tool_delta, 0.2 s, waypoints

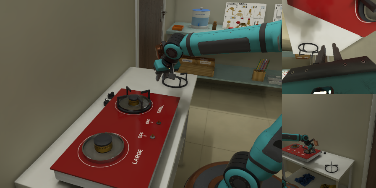R 97 451 1002, -20 84 50, -93 -1 -36, 23. Camera 593, 0 47 88, 100 0 0

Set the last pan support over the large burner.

R470444532503499504503
